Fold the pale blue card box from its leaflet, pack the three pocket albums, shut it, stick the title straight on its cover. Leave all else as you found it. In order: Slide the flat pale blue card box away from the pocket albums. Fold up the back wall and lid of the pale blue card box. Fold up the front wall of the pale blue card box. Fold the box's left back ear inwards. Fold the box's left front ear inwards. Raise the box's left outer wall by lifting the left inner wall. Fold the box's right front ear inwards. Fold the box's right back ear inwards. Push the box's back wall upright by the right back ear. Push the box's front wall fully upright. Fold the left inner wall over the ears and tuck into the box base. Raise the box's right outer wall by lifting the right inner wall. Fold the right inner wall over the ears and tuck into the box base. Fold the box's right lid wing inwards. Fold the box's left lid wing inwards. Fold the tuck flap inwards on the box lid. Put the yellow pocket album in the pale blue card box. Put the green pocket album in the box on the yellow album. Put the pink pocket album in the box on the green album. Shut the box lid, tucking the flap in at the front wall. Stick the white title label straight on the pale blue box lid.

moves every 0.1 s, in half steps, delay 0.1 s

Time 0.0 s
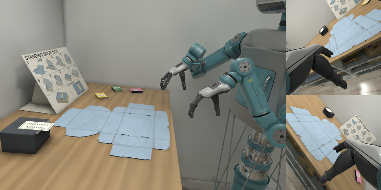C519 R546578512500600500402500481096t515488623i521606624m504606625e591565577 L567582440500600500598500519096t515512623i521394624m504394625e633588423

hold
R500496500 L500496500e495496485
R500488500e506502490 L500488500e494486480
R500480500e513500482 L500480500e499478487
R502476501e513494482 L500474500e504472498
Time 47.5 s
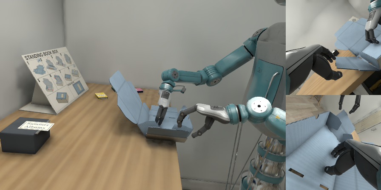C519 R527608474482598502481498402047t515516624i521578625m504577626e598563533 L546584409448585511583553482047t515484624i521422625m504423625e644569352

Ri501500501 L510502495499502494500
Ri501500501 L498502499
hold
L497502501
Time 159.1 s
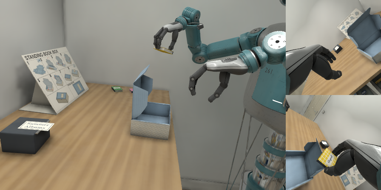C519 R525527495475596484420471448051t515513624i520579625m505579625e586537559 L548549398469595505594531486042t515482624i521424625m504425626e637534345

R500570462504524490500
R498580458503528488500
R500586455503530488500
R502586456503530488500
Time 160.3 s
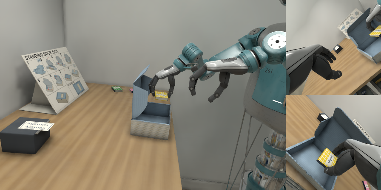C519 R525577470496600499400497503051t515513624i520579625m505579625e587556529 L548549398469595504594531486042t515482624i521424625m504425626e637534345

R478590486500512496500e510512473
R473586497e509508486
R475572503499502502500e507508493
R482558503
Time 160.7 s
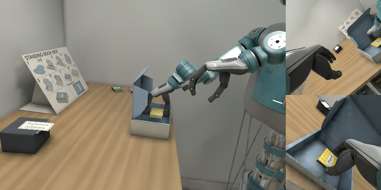C519 R521597467501600501401501513051t515513624i520579625m505579625e589559522 L548549398469595505594531486042t515482624i521424625m504425626e637534345

R490546501t500517498i501489499m500495499
R494536501
R499520502
hold
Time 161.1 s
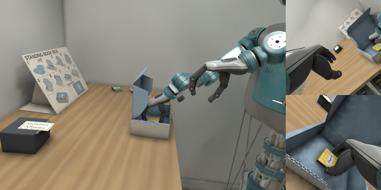C519 R519607467500600500401500514051t515513624i521579625m505580625e591560520 L548549398469595505594531486042t515482624i521424625m504425626e637534345

hold
Rt501513498i499492499m500496499
Rt500504500i500497500m500499500
Rt500499500i500501500m500501500
Rt500499500i500501500m500501500
Rt500498500i500502500m500502500
Rt500498500i500502500m500502500
Rt500494500i500506500m500506500
Rt500490500i500511500m500511500
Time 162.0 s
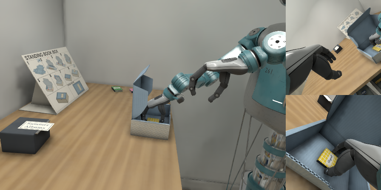C519 R519608467500600500401500514057t514510624i522582626m505583625e591560520 L548549398469595505594531486042t515482624i521424625m504425626e637534345

Rt501490500i500510500
Rt501494500
hold
hold
hold
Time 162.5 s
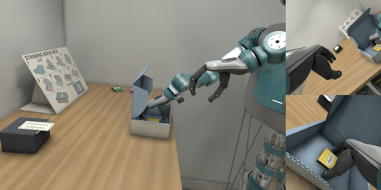C519 R519608467500600500401500514078t515500624i522593626m504593625e591560520 L548549398469595505594531486042t515482624i521424625m504425626e637534345

hold
R501496498
R503478499
R506456499
R514436500
R524426499
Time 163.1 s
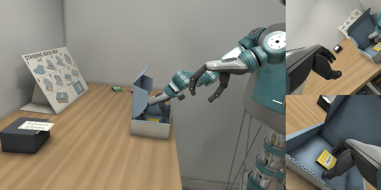C519 R519603467500600500401500513078t515500624i522593626m504593625e590560521 L548549398469595505594531486042t515482624i521424625m504425626e637534345

R536424499
R547428504
R560444514e502502527
R569462522e509508534
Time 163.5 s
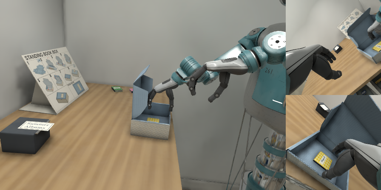C519 R527587467499600500401499513078t515500624i522593626m504593625e589559524 L548549398469595505594531486042t515482624i521424625m504425626e637534345

R566476523
R555478521501498498500
R532470525500492500500
R511456531500484504500
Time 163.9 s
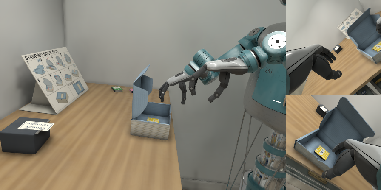C519 R541580472499600500401499512078t515500624i522593626m505593625e592561532 L548549398469595505594531486042t515482624i521424625m504425626e637534345

R503440540499478509500
R503426547497474512500
R504422550497472512500
R504422550497470512500
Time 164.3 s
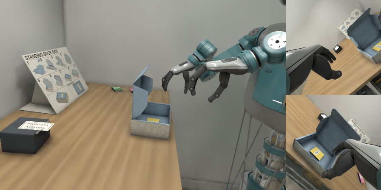C519 R542568479493600498400493498078t515500624i522593626m505593625e591558540 L548549398469595505594531486042t515482624i521424625m504425626e637534345

R504420550498470511500e498462567
R504420550497470512500
R503420552497472512500
R503422552497472512500
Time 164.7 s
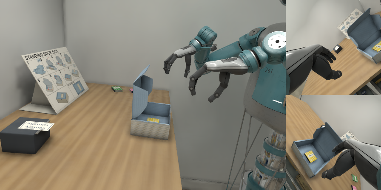C519 R542551490485599494404484476078t515500625i522593626m505593625e592551554 L548549398469595505594531486042t515482624i521424625m504425626e637533345

R501422550497472512500
R502424549498472511500
R504434543498476511500
R502448534497482508500
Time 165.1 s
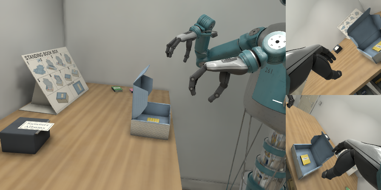C519 R543534500478597488413475458078t515500625i522593626m505593625e594543566 L548549398469595505594531486042t515482624i521424625m504425626e637534345

R500470519498490503500
R498490506
hold
hold
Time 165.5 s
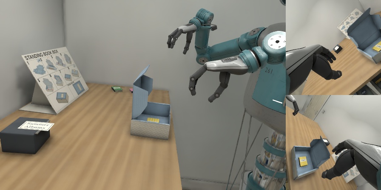C519 R543527505475596484418471450078t515500625i522593626m505593625e596540570 L548549398469595505594531486042t515482624i521424625m504425626e637534345

hold
hold
B504498505
B514494517
B528488534
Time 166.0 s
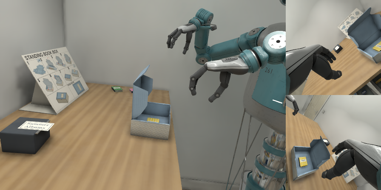C519 R542527503475596484419471450078t515500624i522593626m505593625e594540570 L548548397469595504594532487042t515482624i521424625m504425626e637534345

B541484550
B549481559
B551481561
B547482557
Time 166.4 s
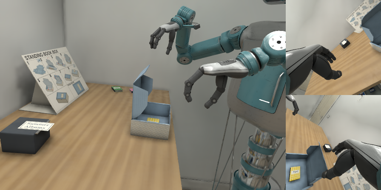C519 R518527485478596481427471438078t515500624i522593626m505593625e564540561 L540549381469595499595531502042t515482624i521424625m504425626e637534343

B538485547
B526490532
B511496514
hold
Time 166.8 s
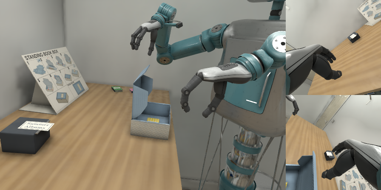C519 R500528467481596478436471429078t515500625i522593626m505593625e532540545 L536549366469595496594531514042t515482624i521424625m504425626e637534341

hold
hold
hold
hold
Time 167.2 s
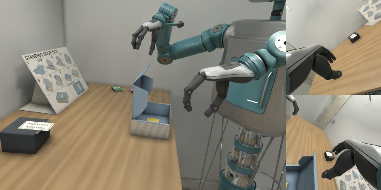C519 R502527468481596478436471429078t515500625i522593626m505593625e533540546 L537549367469595496594531514042t515482624i521424625m504425626e637533342

hold
R495512523503502499500
R485526547507506500500
R477538566509508501500
